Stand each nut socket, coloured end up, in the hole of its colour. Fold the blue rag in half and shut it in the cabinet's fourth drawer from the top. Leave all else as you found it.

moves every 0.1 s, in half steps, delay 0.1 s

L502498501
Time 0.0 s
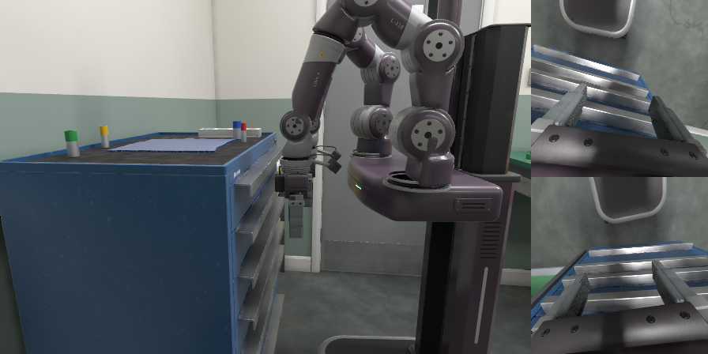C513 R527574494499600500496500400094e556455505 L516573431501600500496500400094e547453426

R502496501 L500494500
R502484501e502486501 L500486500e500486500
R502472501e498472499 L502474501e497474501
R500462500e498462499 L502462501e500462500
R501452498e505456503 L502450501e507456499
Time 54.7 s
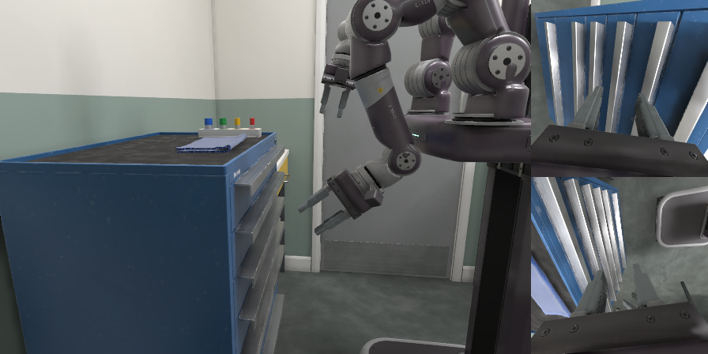C513 R545510494476597496597524490040e610410508 L522569424419558507443419513050e550469421

L479582480506502532500
L479580483509508531500
L480578486510514530500
L481574488511520528500
L479572492511524523500
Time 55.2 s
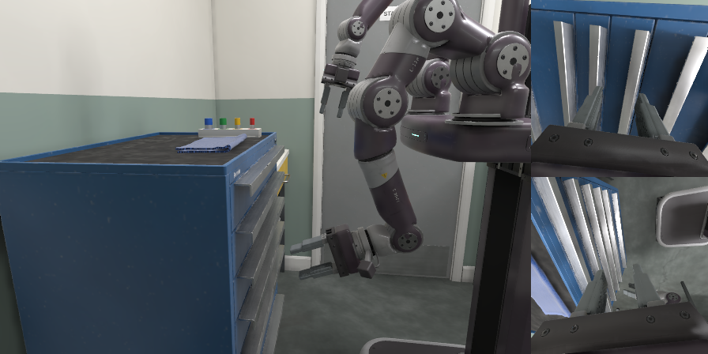C513 R545510494476597496597524490040e610410508 L515591420406532514469405509050e552506409

L477574497510526516500
L472576502508526511500
L472564506505526503500
L477548506503526499500
L487526503501516498500
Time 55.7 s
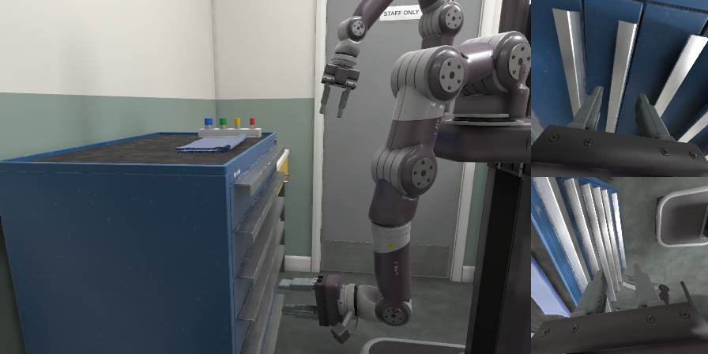C513 R545510494476597496597524490040e610410508 L508610420409515538486401505050e562533398

hold
L500500500
hold
L497498501
L484494505501500503500
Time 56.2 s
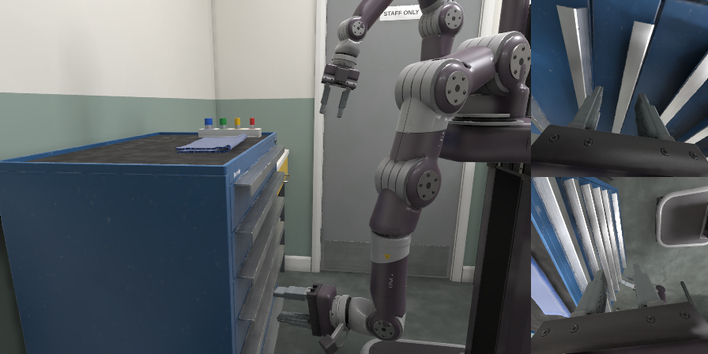C513 R545510494476597496597524490040e610410508 L506614420412515544486401505050e563537397

L467492508501500507500
L460492509501500507500
L458494508502500505500
L462496508
L469496504
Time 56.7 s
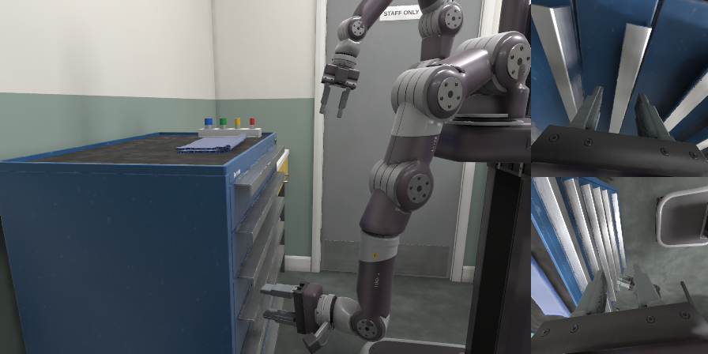C513 R545510494476597496597524490040e610410508 L497613422411511544490401504050e561539400

L481498502
L493498501500498500460
L497498501500498500460
L499498502500500500460
L499502502499500497474
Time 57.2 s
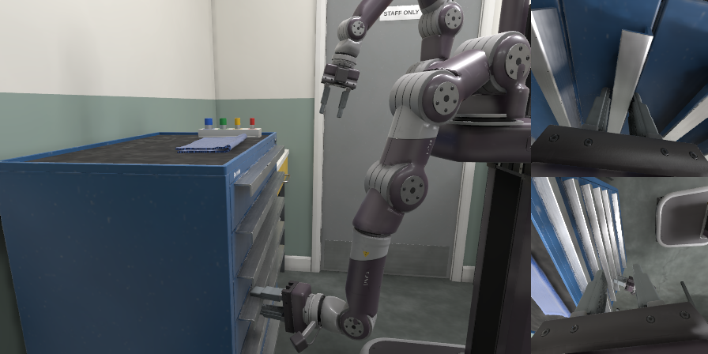C513 R545510494476597496597524490040e609410508 L492612422411510544491401504026e560540402

hold
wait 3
L504502500
L513502500
L526502497
L538502495
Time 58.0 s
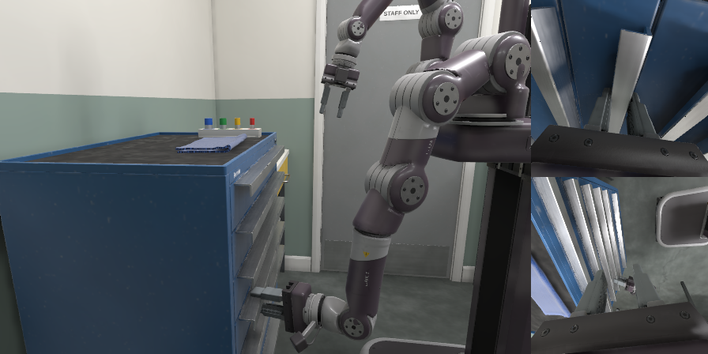C513 R545510494476597496597524490040e610410508 L493612422411510544491400503026e560540402

L560502492
L581502489
L591502488
L594502487
L595502485
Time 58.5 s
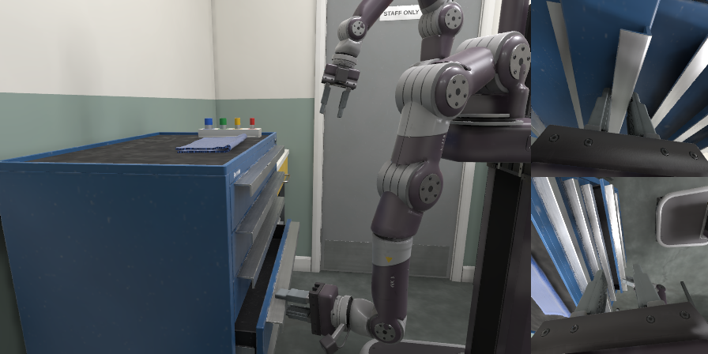C513 R545510494476597496597524490040e610410508 L509612420411510545491400503026e565538396

L598502484497498496500
L596502483
L596502483
L595502480
L594502482
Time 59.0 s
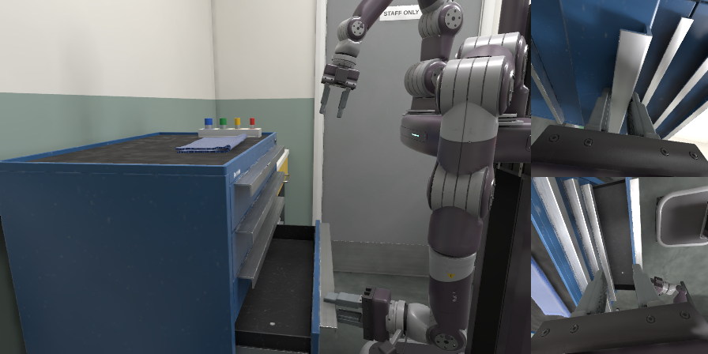C513 R545510494476597496597524490040e609410508 L535612417411509546492400503026e583538384

L592502481
L589502482
L576502487496498494500
L557502488496498494500
L535502493
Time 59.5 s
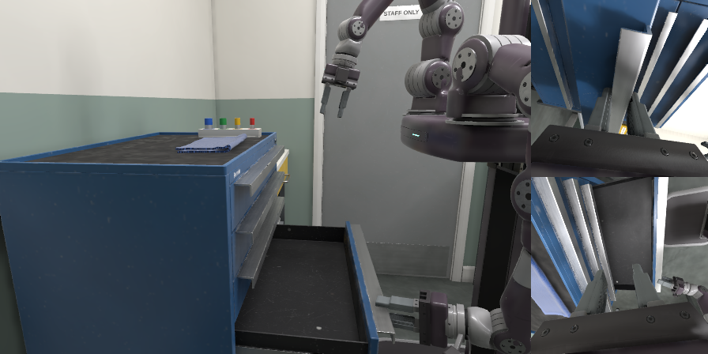C513 R545510494476597496597524490040e609410508 L560611413411508545492400503026e614538377

L513502496
hold
hold
L502504496497500496524
L508502493
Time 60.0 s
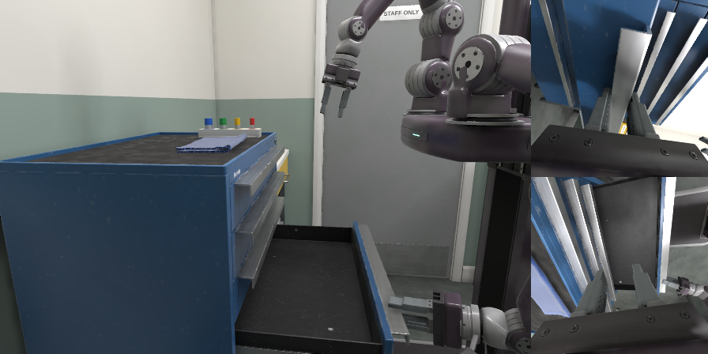C513 R545510494476597496597524490040e610410508 L564611412411509544492400503026e620538377

L525496472
L541490449497500496500
L535480444498502490500
L519468449499506484486
L502448447499510479500
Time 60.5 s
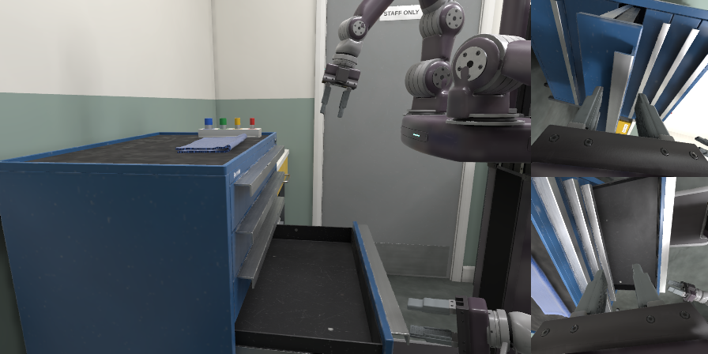C513 R545510494476597496597524490040e609410508 L571608402412515545486401504050e624533373

L488432443499510475500
L472422448499508475500
L461418458499506475500
L453418470498506472500
L445418481498504472500
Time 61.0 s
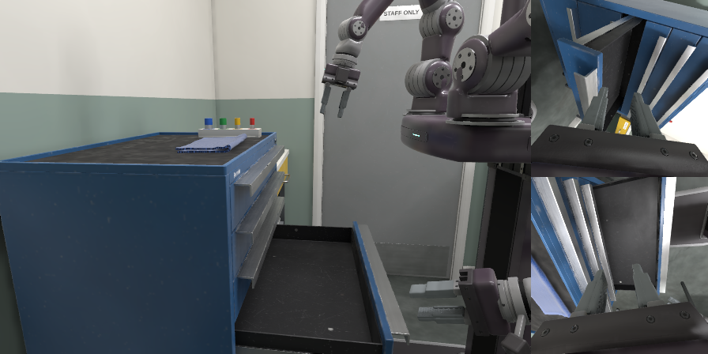C513 R545510494476597496597524490040e609410508 L566590388422536551462408508036e613503358

L437420493496504473500
L433424504493502474500
L433426518490502475500
L432428529488500474500
L434432538484498474500
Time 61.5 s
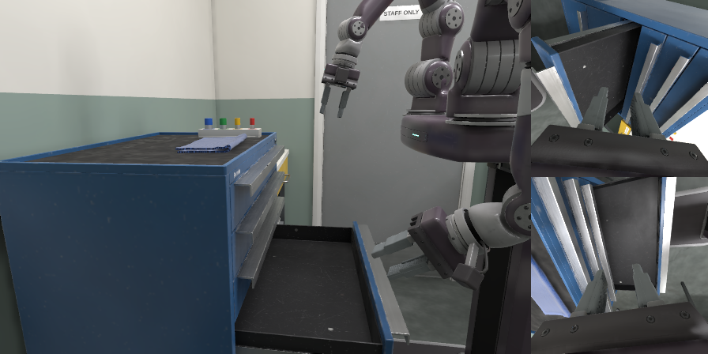C513 R545510494476597496597524490040e610410508 L549570388437560550439422516036e590470363

L436436546480496477500
L438438552477494479500
R497498501500500500496 L442438554476492481500
R479500505 L441438555473488487500
R455504509e483500498 L437436554473486491500e499430605
